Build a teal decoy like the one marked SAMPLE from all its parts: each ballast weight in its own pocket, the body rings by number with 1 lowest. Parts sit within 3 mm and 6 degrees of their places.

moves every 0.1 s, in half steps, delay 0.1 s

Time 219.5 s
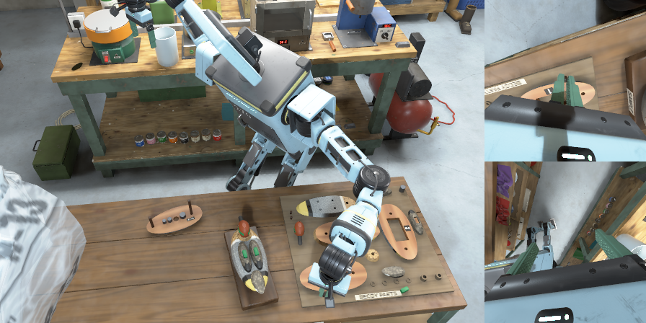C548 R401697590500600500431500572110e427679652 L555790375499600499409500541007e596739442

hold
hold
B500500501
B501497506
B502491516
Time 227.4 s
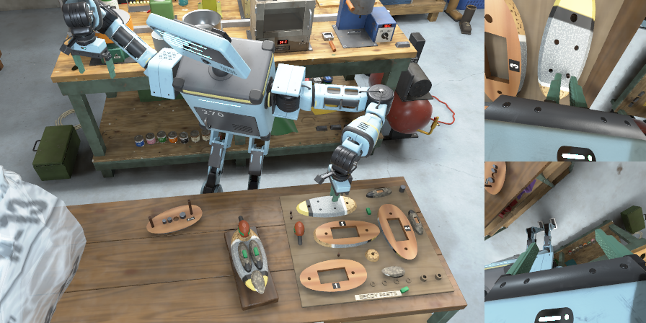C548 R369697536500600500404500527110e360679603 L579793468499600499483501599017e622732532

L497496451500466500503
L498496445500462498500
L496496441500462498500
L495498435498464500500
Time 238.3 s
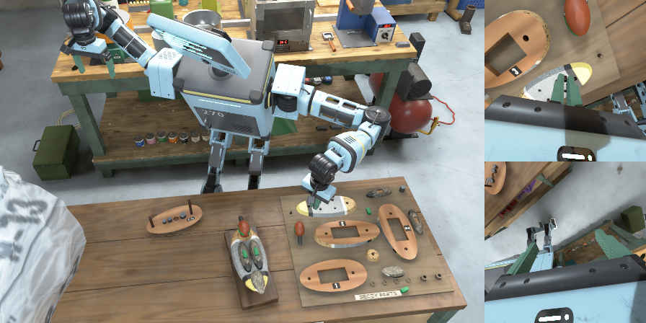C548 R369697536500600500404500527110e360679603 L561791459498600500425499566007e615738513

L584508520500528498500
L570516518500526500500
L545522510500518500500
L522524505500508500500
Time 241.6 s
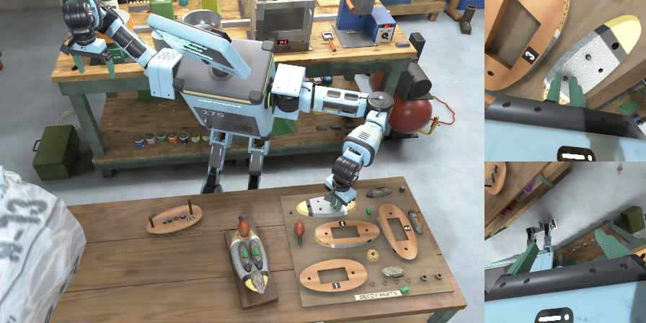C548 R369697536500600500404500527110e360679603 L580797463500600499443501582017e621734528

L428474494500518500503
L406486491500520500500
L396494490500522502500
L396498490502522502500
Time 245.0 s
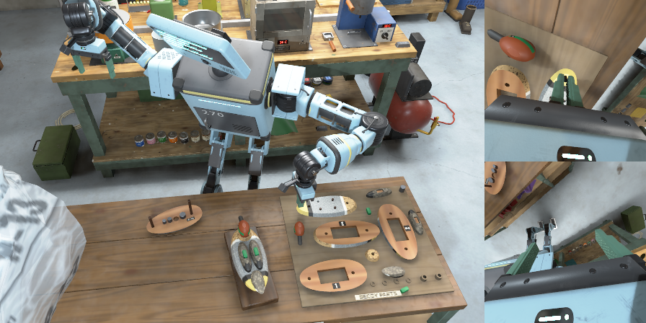C548 R369697536500600500404500527110e360679603 L551792465498600499482501598007e615738514

L574504533502514500500
L550514521502510500500
L523522509
L506518503500502498500
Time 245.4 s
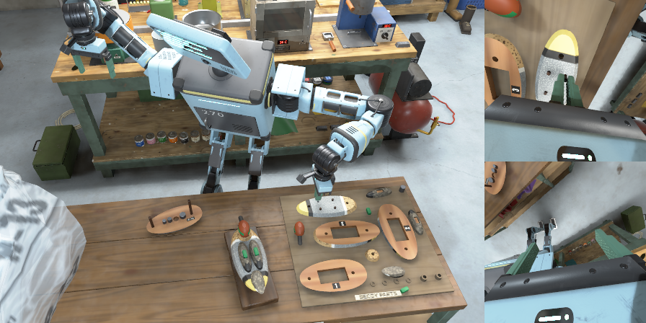C548 R369697536500600500404500527110e360679603 L565794471499600499490500600007e620734526

L502508500
hold
hold
hold
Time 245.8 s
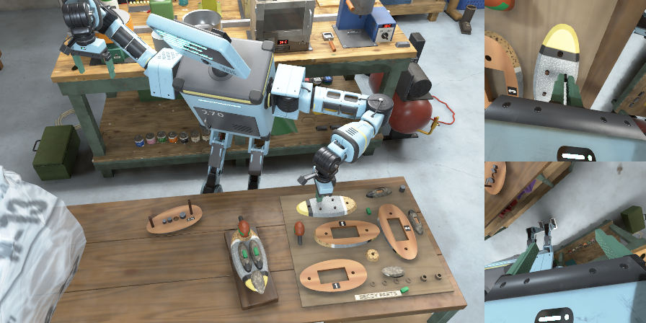C548 R369697536500600500404500527110e360679603 L565796471499600500491500600007e620735526

hold
L500506500
L502510500
L502512500498498502500
L500510500
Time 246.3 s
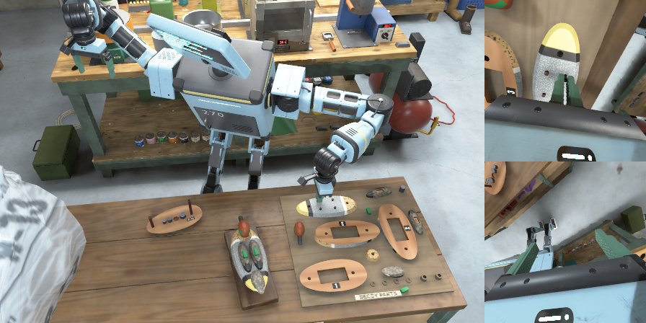C548 R369697536500600500404500527110e360679603 L565798471499600499491501600007e620735526

L500510500500500500500
L500512500
L500508500
hold
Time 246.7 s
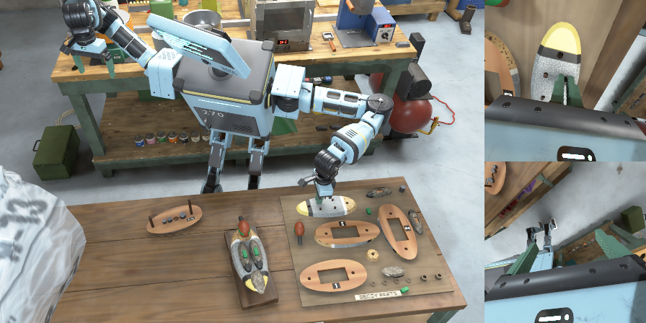C548 R369697536500600500404500527110e360679603 L565800471499600499490501600007e620735526

hold
L500502500500500500514
L500502500500500500510
hold
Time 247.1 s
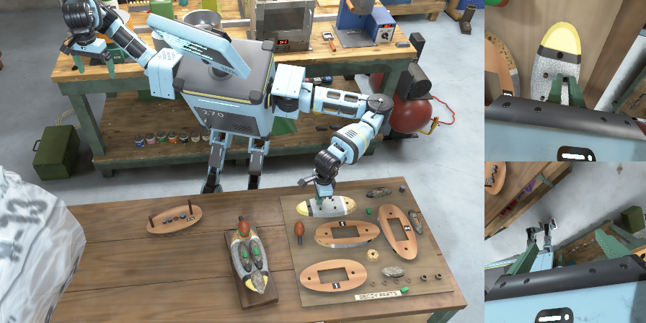C548 R369697536500600500404500527110e360679603 L565800471499600499490501600021e620735526

L500500500
L500492500
L500478500
L514468502500498500500
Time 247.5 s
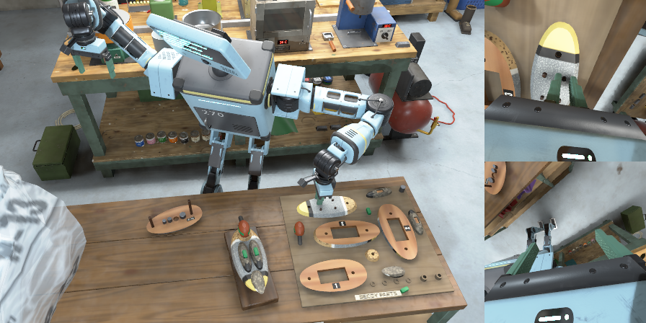C548 R369697536500600500404500527110e360679603 L565799471499600499490501600017e620735526

L540464506500496500500
L567470511500494500507e512484556
L587482516500492500500e512484570
L598490518500490500505e510486574
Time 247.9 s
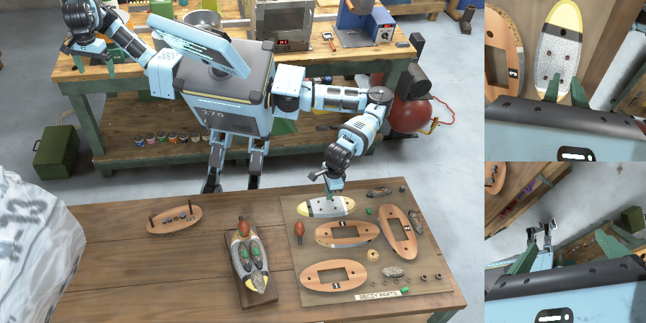C548 R369697536500600500404500527110e360679603 L576792472499600499487501599024e622732534

L598494518500490500500
L600494518502490500504
L598494518502490500500
L599494516500490498500
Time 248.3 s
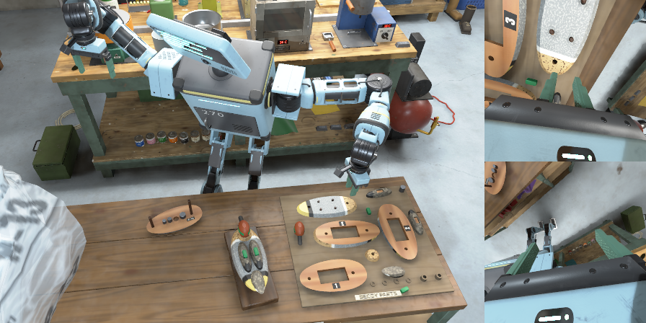C548 R369697536500600500404500527110e360679603 L601790477498600499478500598031e623728551

L598496518500492498500e499498538
L598496518500492500500
L599494516500490500500
L598494518500490498500
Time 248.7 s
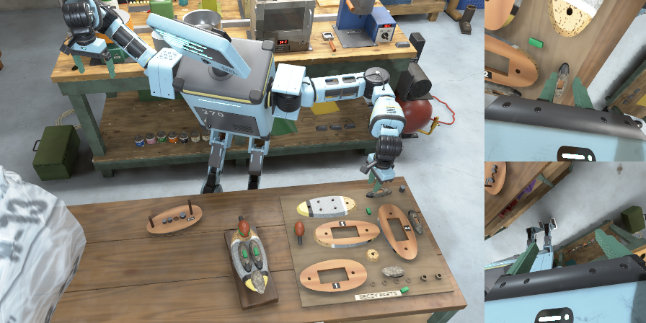C548 R369697536500600500404500527110e360679603 L620790480498600499473500596031e623727557

L598496518500490498500
L595500517500490500500e499504504
L587506514500492500500e501510496
L567512511500494498500
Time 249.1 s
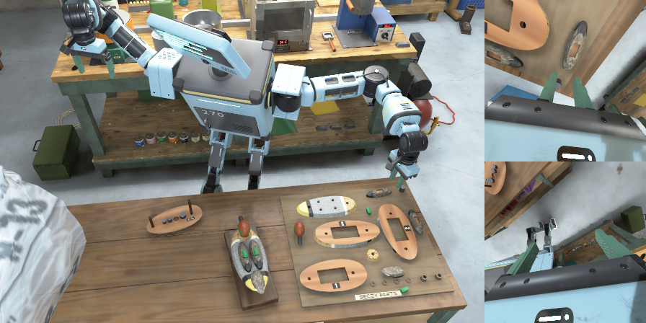C548 R369697536501600500404501528110e360680603 L644790484498600499465500594031e623727558

L540520506500496498500
L518518502
L506510501
hold
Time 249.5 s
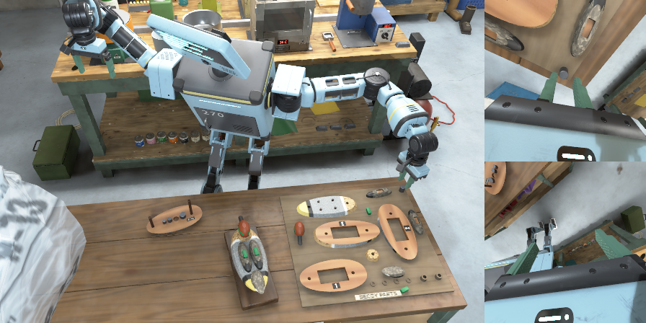C548 R369697536500600500404500527110e360680603 L649793485499600499463500593031e623728557

hold
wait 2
L503514496500498500500
L503528496498498498500
L503534496
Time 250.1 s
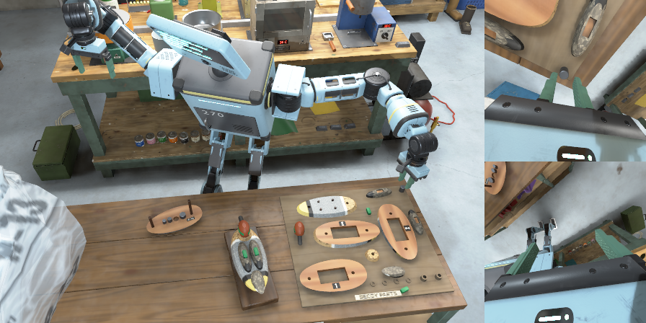C548 R369697536500600500404500527110e360680603 L649794485499600499463500593031e623728557

L500528500
L500518500
L500508500
hold
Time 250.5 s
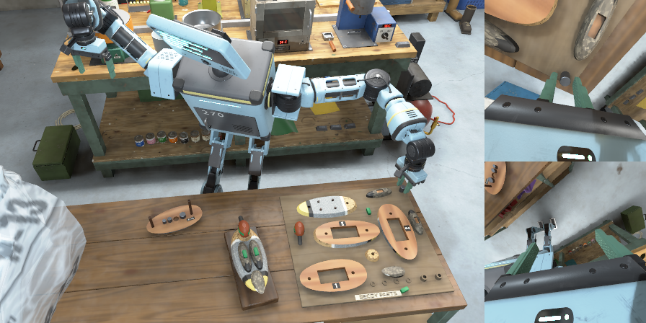C548 R369697536500600500404500527110e360680603 L650800484500600498463502593031e623729556

hold
L500500500500500500481
hold
hold
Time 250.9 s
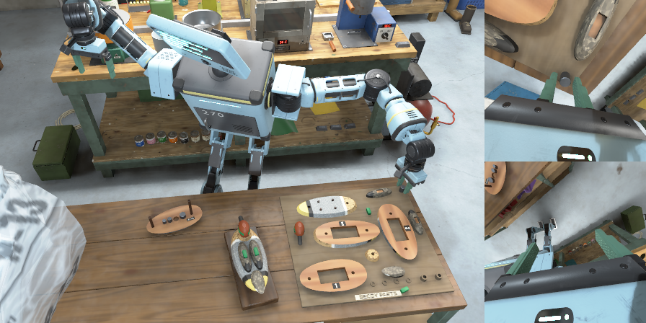C548 R369697536500600500404500527110e360680603 L650800484500600498463502593020e623729556

hold
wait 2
L500482498500500500490
L494466497
L468454496
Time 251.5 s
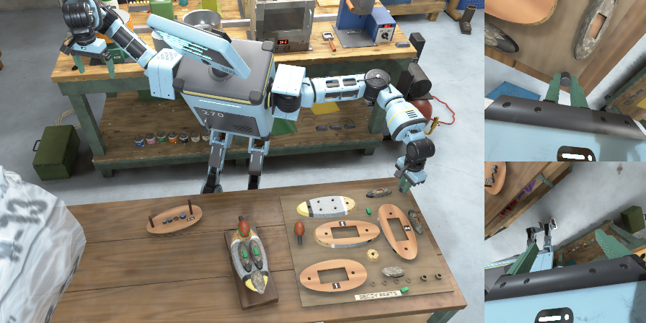C548 R369697536500600500404500527110e360680603 L650799484500600498463502593019e623728556

L441452492
L415462488e498494512
L399478486e499500506
L393486485e501502496
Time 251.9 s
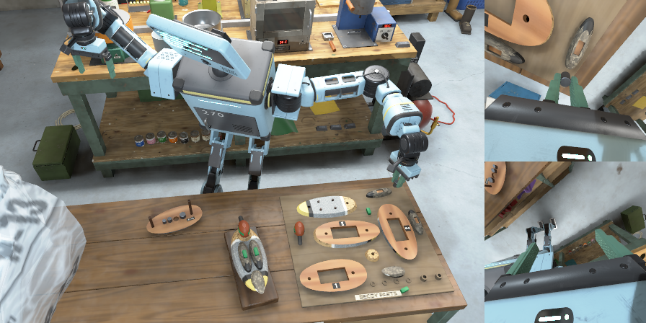C548 R369697536500600500404500527110e360680603 L635789482501600498463502593019e622726559

L393488485e502502488
L389488482e503502480
L389488482e502504468
L391488483e503510462
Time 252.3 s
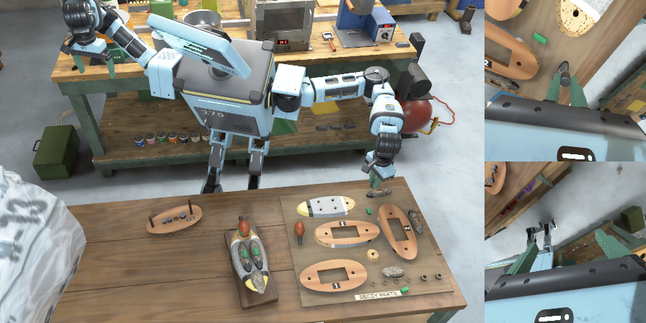C548 R369697536500600500404500527110e360679603 L614787479500600498463502593019e623726557

L393490483
L391488483
L391488485
L391488483
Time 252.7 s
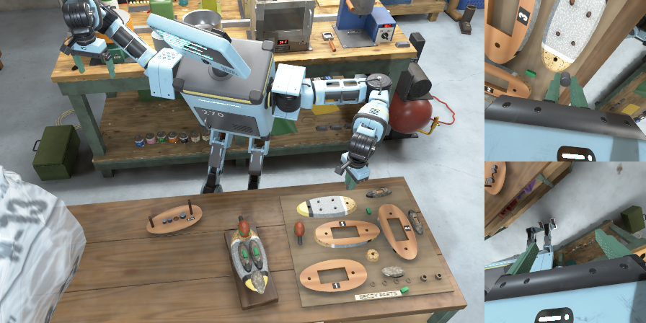C548 R369697536500600500404500527110e360679603 L590784476500600499463501593019e623728546

L391490483
L391490483
L391488483
L389488482
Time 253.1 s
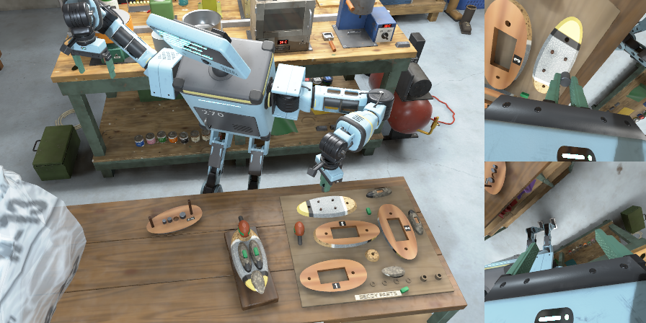C548 R369697536500600500404500527110e360679603 L566781472500600499463501593019e620733528

L391488485
L391488485e440518395
L391488483
L391488483
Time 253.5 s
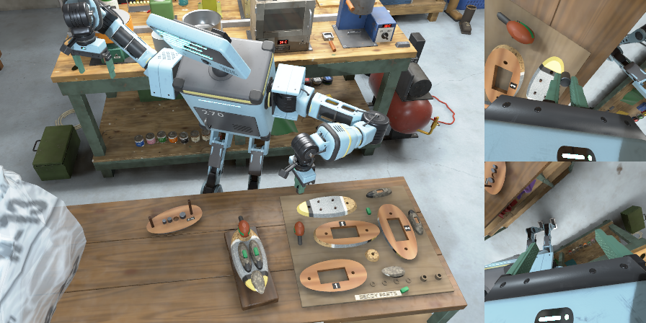C548 R369697536500600500404500527110e360679603 L539778469500600499463501593019e606739499

L391490483
L391488485
L391488485e409488429
L393488485e408472439
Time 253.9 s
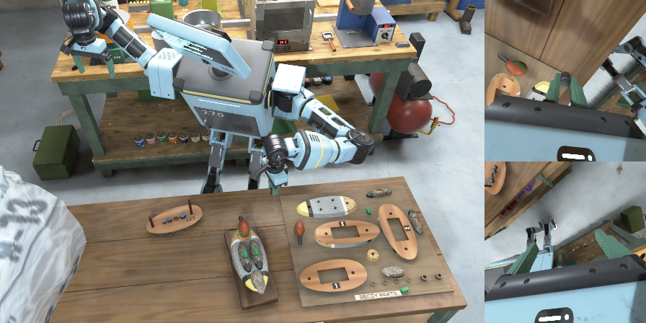C548 R369697536500600500404500527110e360679603 L515776465500600500463500593019e586740480

L391488485e405478446
L391488485e405474456
L391486483e400468464
L393488483e401476472
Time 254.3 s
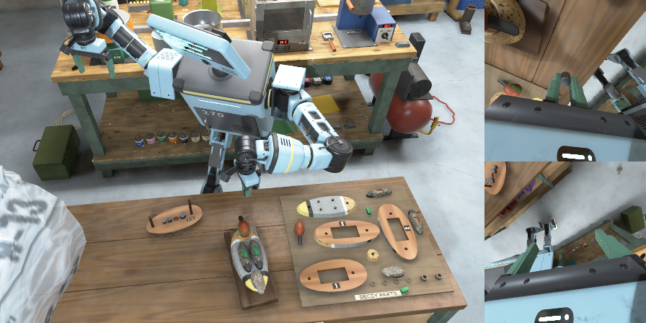C548 R369697536500600500404500527110e360679603 L491773462500600500463500593019e563734470

L393490485e398482480
L391488483
L391488483
L393488485
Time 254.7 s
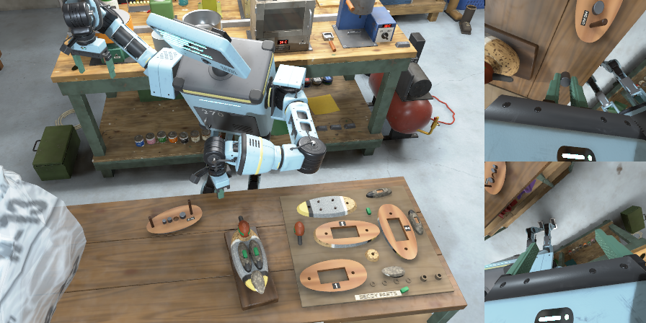C548 R369697536500600500404500527110e360679603 L467771458500600500463500593019e540730467

L391490485
L391496483
L395510483
L415542486
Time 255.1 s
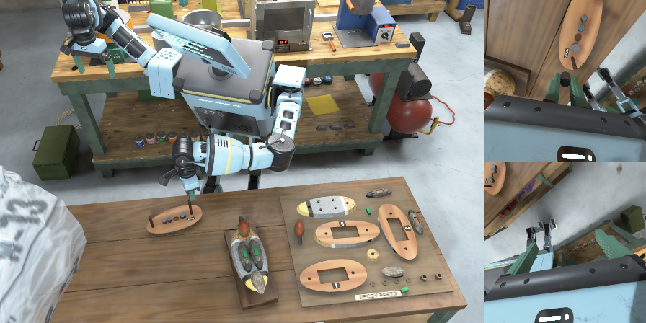C548 R369697536500600500404500527110e360679603 L446769456500600500463500593019e521729469

L437572489e443528520
L465590491e470540512
L486592496e493548505
L498574498e504538501
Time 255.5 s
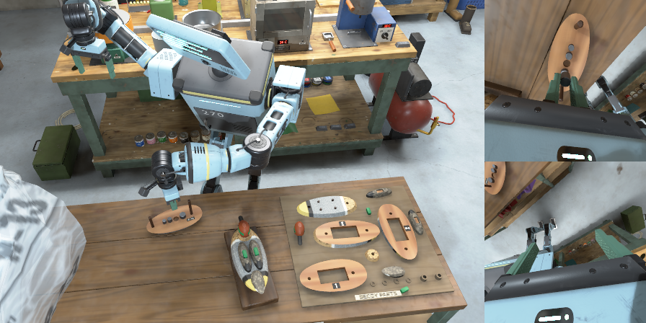C548 R368697536500600500404500527110e360680603 L431782454500600500463500593019e506734474

L502550500500500502500
L502522498
L502508500
hold
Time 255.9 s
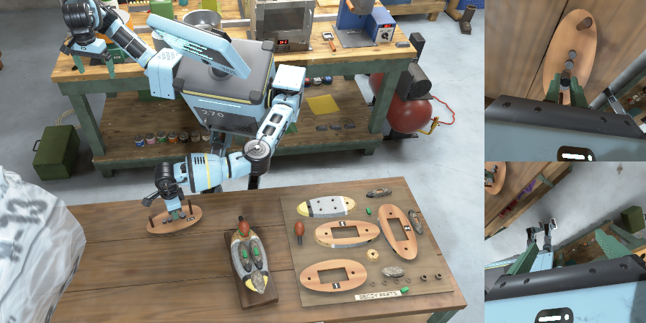C548 R369697536500600500404500527110e360679603 L431794453499600499463500593019e506740474

hold
hold
L500506502
L499514504
L499516504502502500500
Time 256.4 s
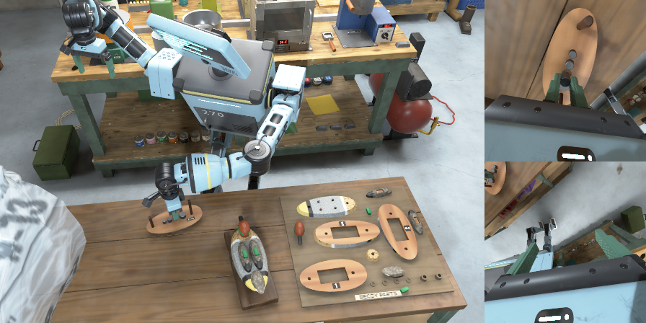C548 R369697536500600500404500527110e360679603 L431795454499600499462500593019e507742474

L499514504
L500512502
L500512500
L500514500
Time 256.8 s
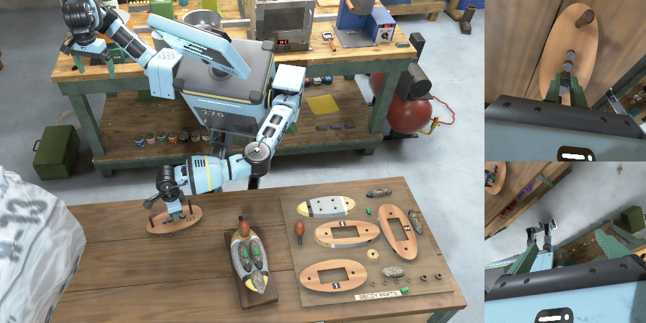C548 R369697536500600500404500527110e360679603 L431798454499600500463499593019e507743474

L500514500
L500510500
hold
hold
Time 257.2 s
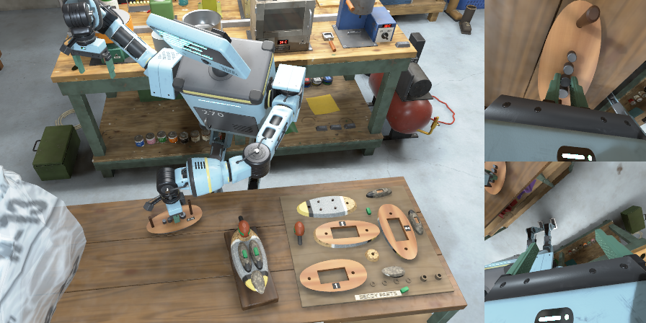C548 R369697536500600500404500527110e360679603 L431801454499600500463499593019e507745474

L500502500500500500515
L500502500500500500510
hold
hold
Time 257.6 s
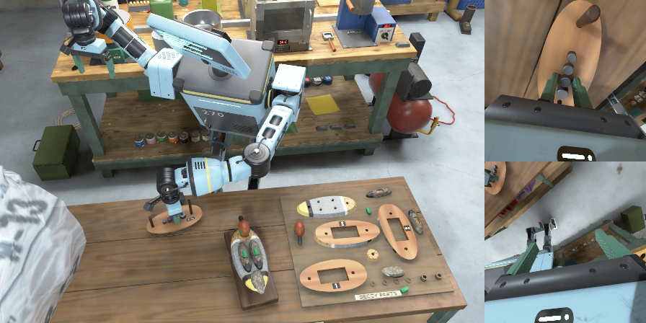C548 R369697536500600500404500527110e360679603 L431801454499600500463500593029e507745474

L500490500
L500476500
L500452500
L500428500
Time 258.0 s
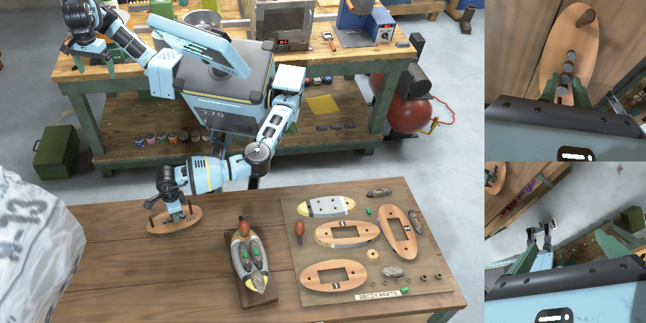C548 R369697536500600500404500527110e360679603 L431797454499600500463500593029e507744474

L504410499500502500500e503448496
L510400499e505440497
L533410498500502500503
L563430497500504500500
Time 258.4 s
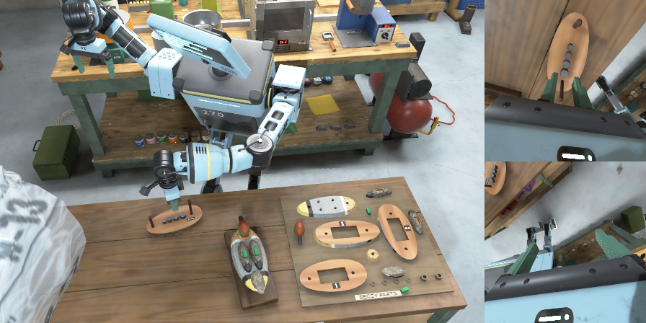C548 R369697536500600500404500527110e360679603 L433777454499600500464500593029e508733473

L590458494500506498504
L600478494
L606494495502504500500e606504480
L606500495502506500500e607504489
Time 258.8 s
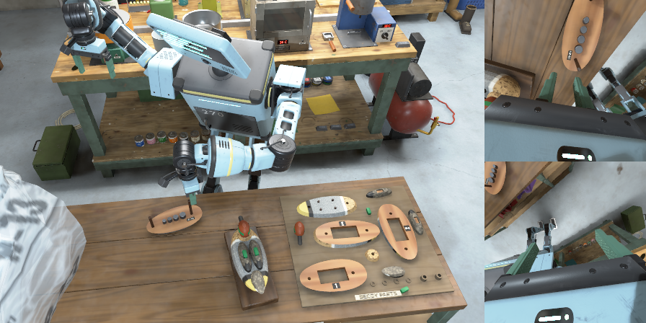C548 R369697536501600500404501528110e360680603 L455769453499600499468500595033e531730467

L608502495500506498505e604504496
L608500493500504498500e604504505
L606502491502504500500
L605500484502504500500
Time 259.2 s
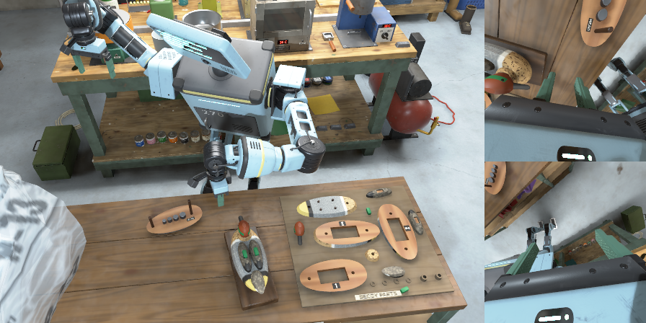C548 R369697536500600500404501527110e360679603 L479769451498600499471500596038e554731468

L606504480500504498504
L603500474500504498500
L601500470500506498500
L598500465e571496530
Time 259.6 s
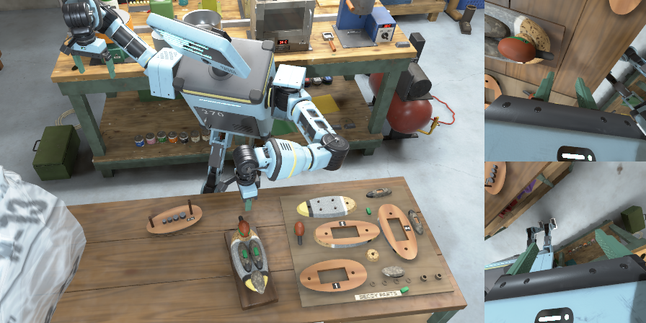C548 R369697536501600500404501527110e360679603 L499769446499600499474500597042e568732472

L597500459500504500500
L595500453500504500500
L594500449500504500500
L591500444500504500500
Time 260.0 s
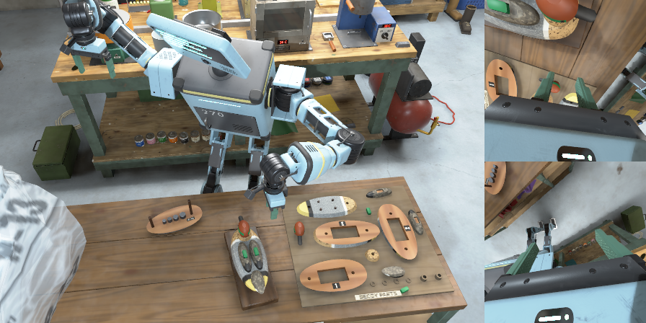C548 R369697536500600500404501527110e360679603 L520769437499600499478500597042e582733478

L587500440500504498500
L584500437500504498500
L586500435500504500500e507492505
L584500435500504500500
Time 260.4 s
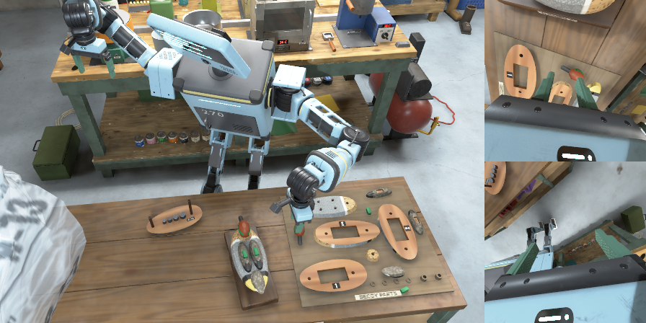C548 R369697536500600500404500527110e360679603 L539769423499600500481500598042e587733481

L582506435498504500500
L578518436498506500500
L571542443498506498500
L552570457498504498500
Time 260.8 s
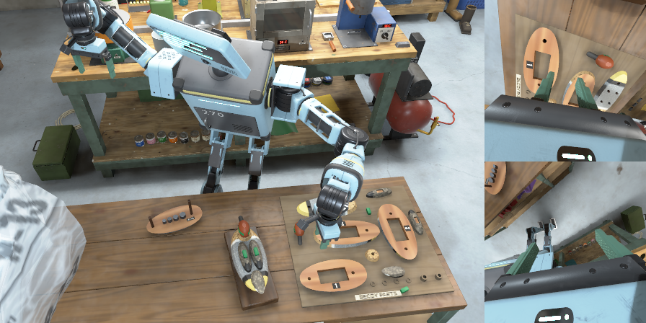C548 R369697536500600500404500527110e360679603 L559773408499600500485500599042e585733480

L532588474
L514592488498502500500e502530502
L503580496
L500556500
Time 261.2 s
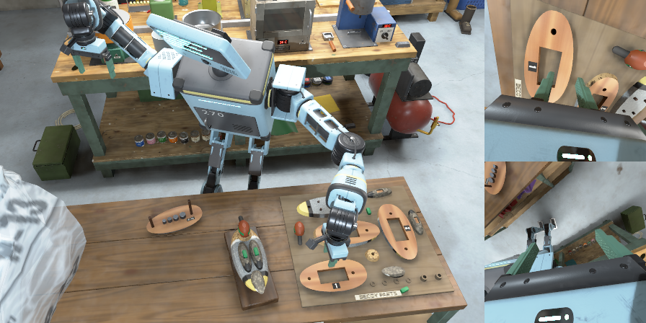C548 R369697536500600500404500527110e360679603 L563792404499600499487501599042e584740479

L498532500500502500500
L498514500
hold
hold
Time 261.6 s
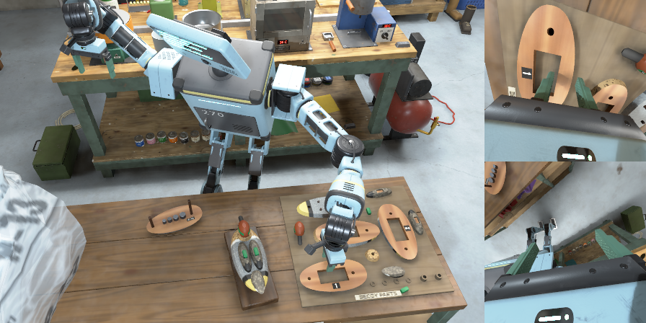C548 R369697536500600500404500527110e360679603 L563796404499600499488500599042e584742479

L500500500
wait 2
L500512500498498500500
L500522500498498498500
L500524500
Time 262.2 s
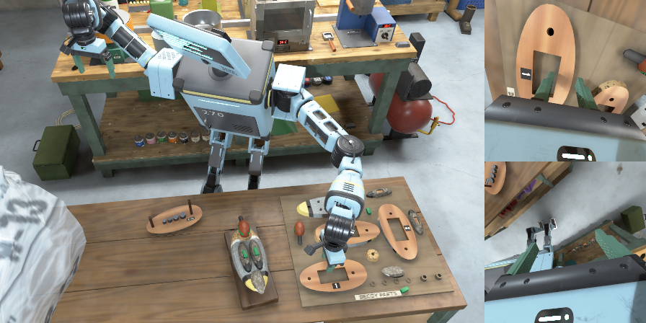C548 R369697536500600500404500527110e360679603 L563798404499600499487501599042e584742480

L500522498
L500514498
L500506500
hold
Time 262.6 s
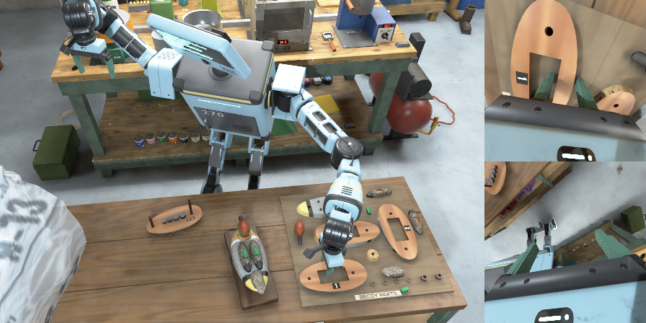C548 R369697536500600500404500527110e360679603 L563802404500600499487501599042e584744480

L500500500500500500480
hold
hold
hold
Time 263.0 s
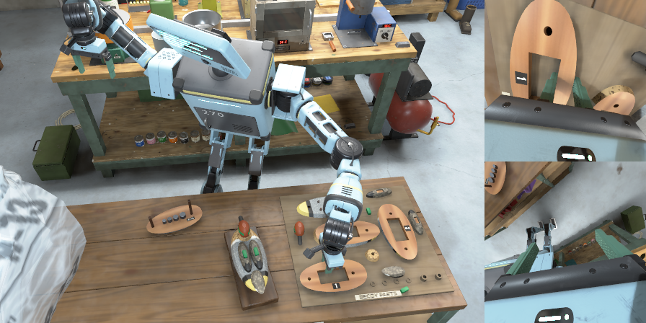C548 R369697536500600500404500527110e360679603 L563802404500600499487501599030e584744480

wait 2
L500482500500500500490
L500462500
L500434500500498500500
L500410500
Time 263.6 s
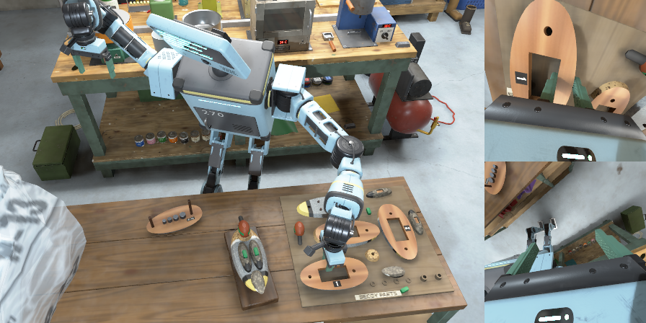C548 R369697536500600500404500527110e360679603 L563794404500600499486501599030e584741479

L500394500500498500500
L496392499500498500500e492448497
L485396506500498500500
L468398512500498500500
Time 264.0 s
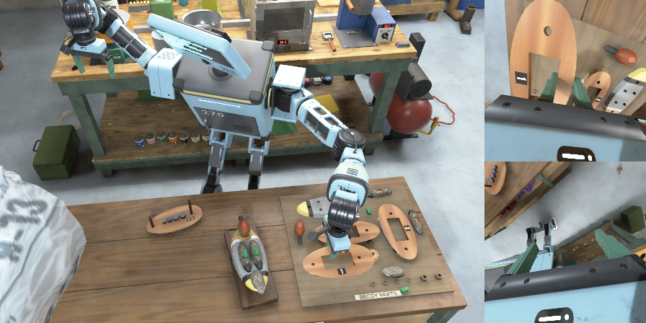C548 R369697536500600500404500528110e360679603 L563774404500600498485502599030e584734479

L440422522500496500500
L417448533502494500500
L404474539502494500500
L397490540500496500500
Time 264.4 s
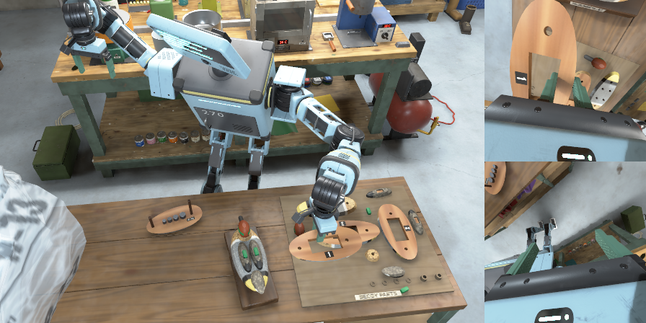C548 R369697536500600500404500527110e360679603 L548759410500600499481501598030e581728478

L397498540500496500500e481498491
L395498540e473486488
L395498542502496502500e469480488
L397500542502494500500e463486487
